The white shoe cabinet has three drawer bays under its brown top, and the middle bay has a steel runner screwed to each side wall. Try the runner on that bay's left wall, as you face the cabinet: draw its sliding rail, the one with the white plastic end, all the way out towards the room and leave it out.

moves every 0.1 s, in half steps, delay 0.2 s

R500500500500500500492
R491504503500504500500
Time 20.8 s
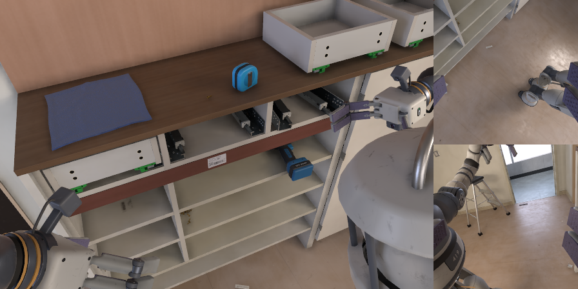C543 R563610372415514449454528584120e654616350 L458612311537581545588485455120e434616239

R480510505503510500484
R462520509504520499500
R442530514506530500487
R429536518507536502500
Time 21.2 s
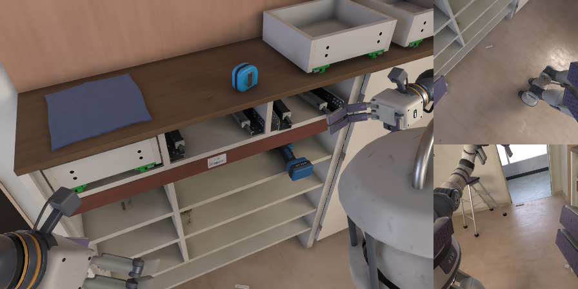C543 R560612373413515453457527586105e654616350 L458612311537581545588485455120e434616239

R427538520508538500492
R426538521507540499500
R426538521507540499491
R427538520508540500500
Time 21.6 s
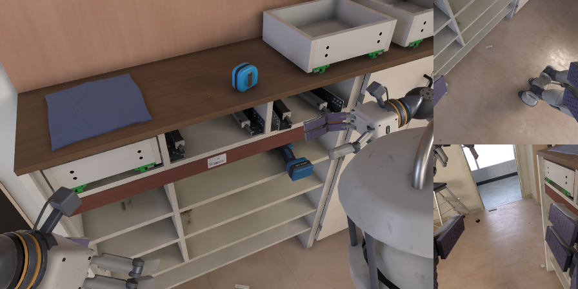C543 R546619376405517475479523595089e655617350 L458612311537581545588485455120e434616239

R427538520508540500491
R427538520508540500500
R426538521507540499491
R429538521507540499500
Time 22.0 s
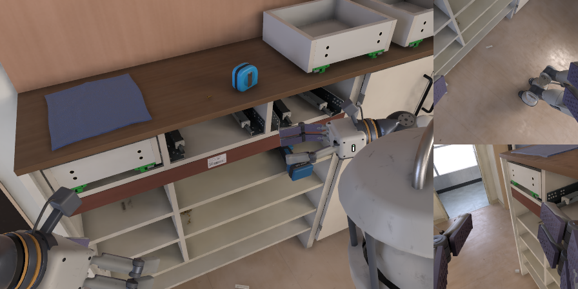C543 R531626380402518501504517598073e651614352 L458612311537581545588485455120e434616239

R429538521508540500492
R427540520508540500500e400460538
R427540520508540500491
R429538518507540499500
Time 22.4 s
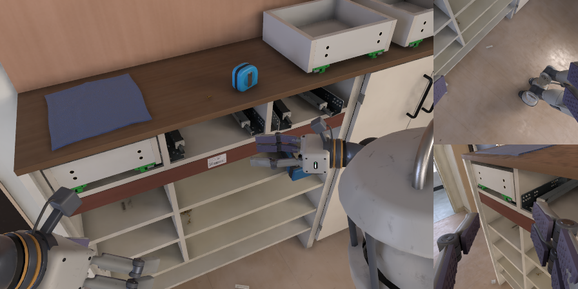C543 R517634384405517528530512595058e639608359 L458612310537581545588485455120e434616239

R429538518507540499492
R428538517507540499500
R426538518508540500500
R429538518508538500500
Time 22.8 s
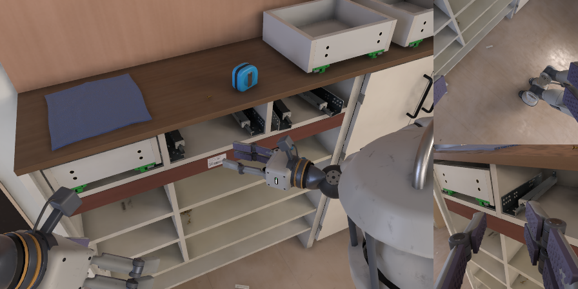C543 R503641388416515553554507584042e614602365 L458612311537581545588485455120e434616239

R430538517508538500500
R429538516508538500500
R426540516507540499500
R439532512506534500500
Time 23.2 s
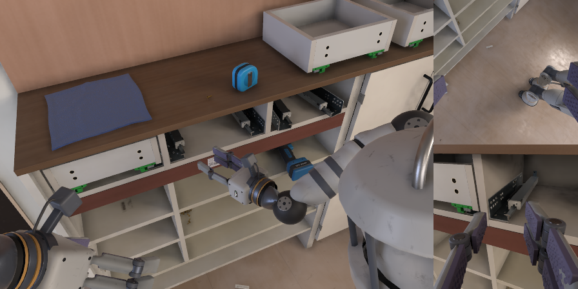C543 R488649392433512573574503568042e586606365 L458612311537581545588485455120e434616239

R456524506506524500500e421532465
R477514502503514500500e455518477
R490506501
hold
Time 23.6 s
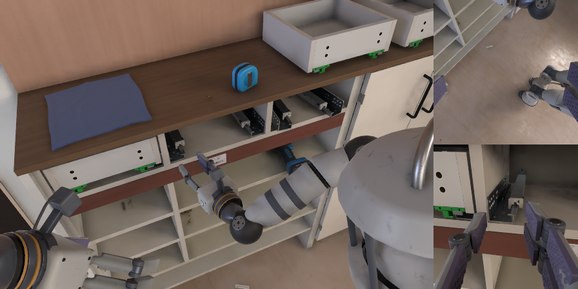C543 R477655395449509586586500551042e565615359 L458612311537581545588485455120e434616239

hold
hold
R493504518500502500497
R485510539500504500500
R479516562500506500500
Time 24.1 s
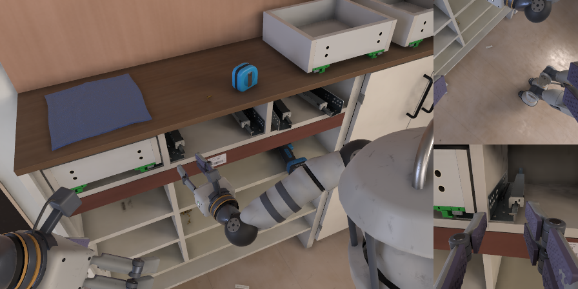C543 R477655395450509586587500550042e562616357 L458612311537581545588485455120e434616239

R476516576500508500500
R473512584500508500500
R469510583
R470506576
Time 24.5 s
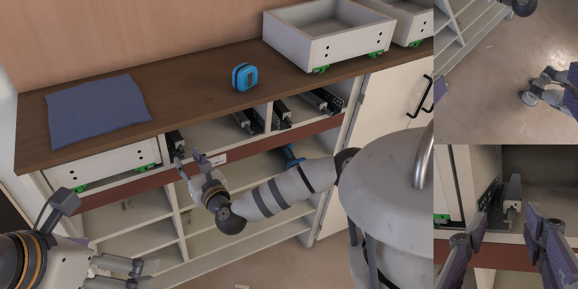C543 R473658406454509588589500546040e559622357 L458612311537581545588485455120e434616239

R475502563
R481500549
R487500532500498500461
R493500518
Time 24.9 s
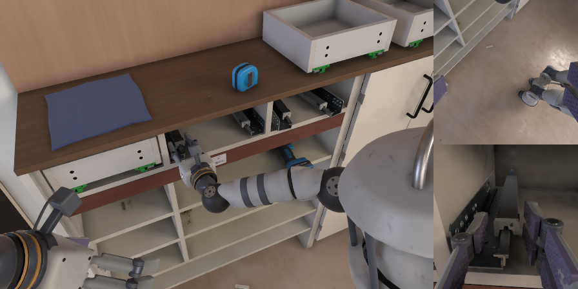C543 R467659421456509590590500544039e553631353 L458612311537581545588485455120e434616239

R496500510
hold
hold
hold
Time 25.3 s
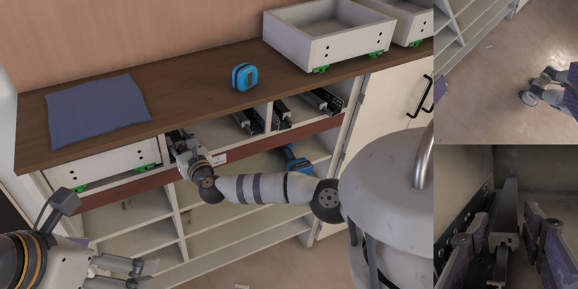C543 R465659426456509589590500544039e551636350 L458612311537581545588485455120e434616239

hold
hold
hold
R506500486
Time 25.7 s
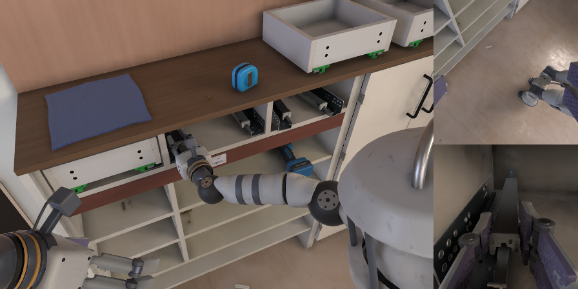C543 R465659426456509589590500544028e550636350 L457612311537581545588485455120e434616239

R513500468
R522500445
R530500427
R536500410
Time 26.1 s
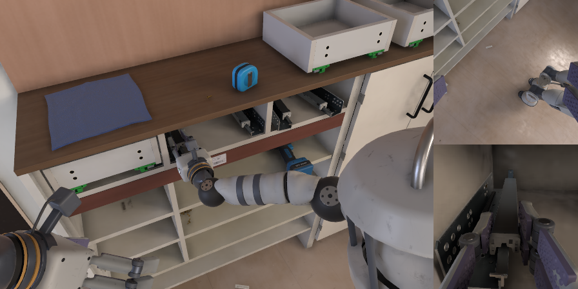C543 R466659423457509590590500543027e552633352 L457612311538581545588485455120e434616239

R540500400500496500500e528448515
R542500399e517454506
R537500403
R534500414
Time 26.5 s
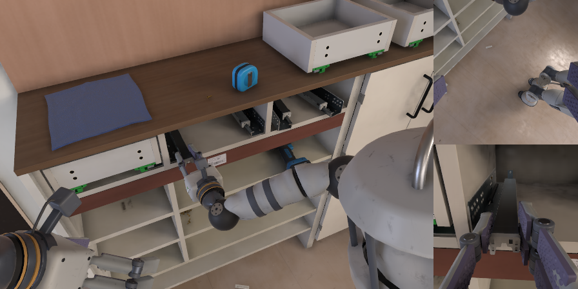C543 R473659406457509590590500543027e558623356 L458612311538581545588484455120e434616239

R530500427
R521500447
R515500461
R510500470
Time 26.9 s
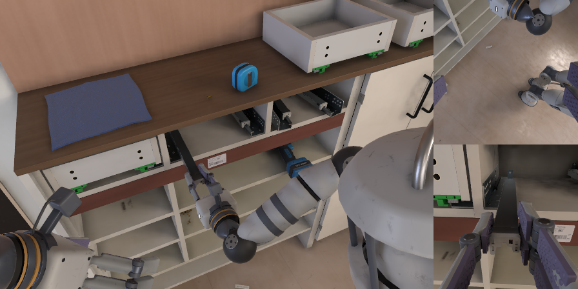C543 R480659388458509590590500543027e559618355 L457612310538581545588485455120e434616239

R507500479
R503500489
R503500492
hold
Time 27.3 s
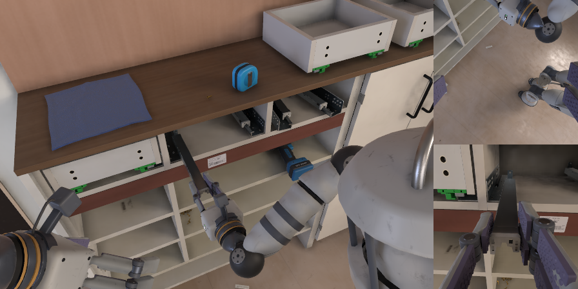C543 R483659382458508590590500543027e558617355 L457612311538581545588485455120e434616239

hold
R503500492500496500533
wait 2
R503500492
hold
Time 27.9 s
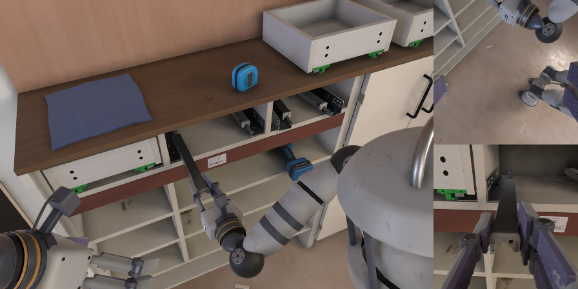C543 R483659382458508590591500542028e558617355 L457612311537581545588485455120e434616239

hold
R500492497497498500500
R503478489493500498500
R509456478486500494500
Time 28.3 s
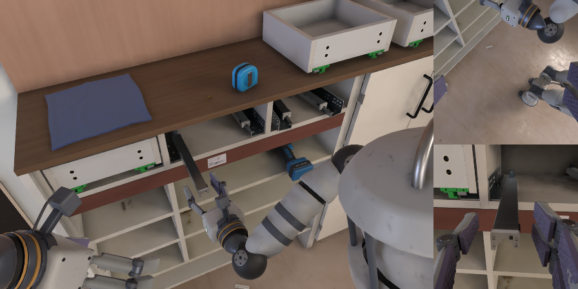C543 R483659381456509589590500544060e559617355 L457612311537581545588485455120e434616239

R513436468478500488500
R516428465472500485500
R513430465471500484500
R510444470473500487500
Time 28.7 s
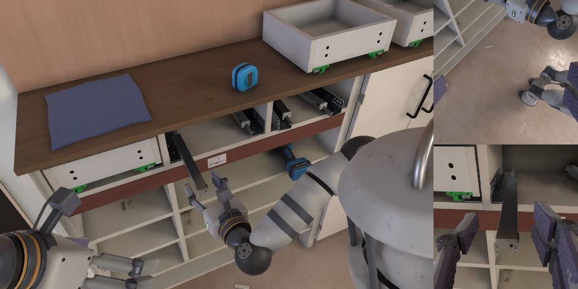C543 R485651377456518588590500544060e563610356 L457612311538581545588485455120e434616239

R506460480479500490500
R506476489486500494500
R501490496e503488494
hold
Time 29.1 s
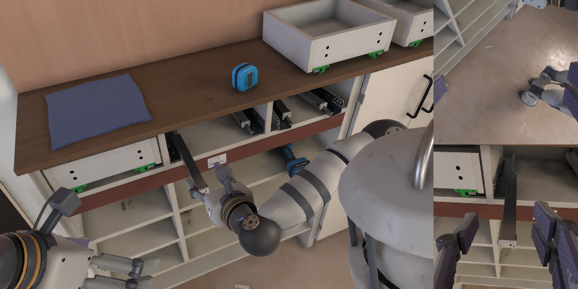C543 R487640371459538583590500544060e568602355 L458612310538581545588485455120e434616239

hold
hold
hold
hold
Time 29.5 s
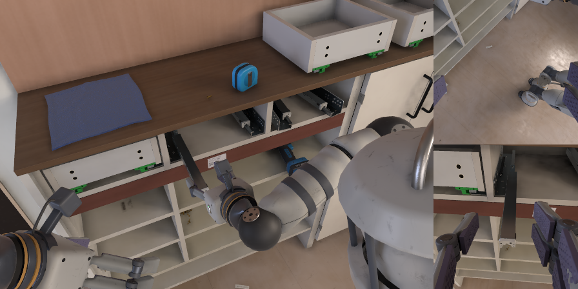C543 R487638371459540582590500544060e569600355 L458612310537581545588485455120e434616239

hold
hold
hold
hold
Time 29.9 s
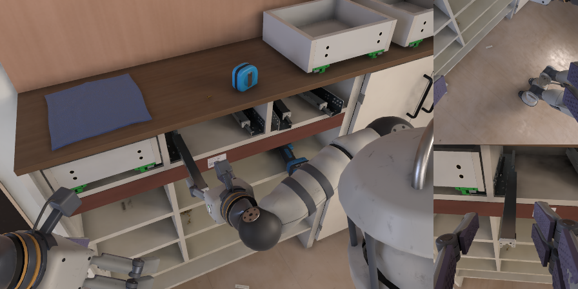C543 R487638371459540582590500544060e569600355 L458612311537581545588485455120e434616239

hold
hold
hold
hold
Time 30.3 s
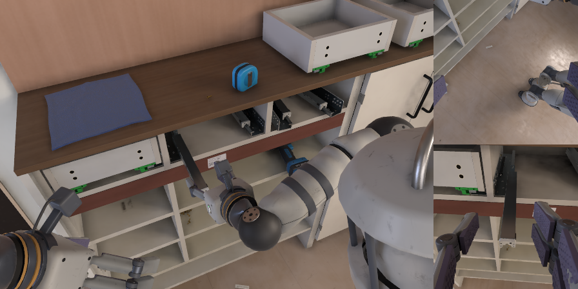C543 R487638371459540582590500544060e569600355 L458612311537581545588485455120e434616239

done
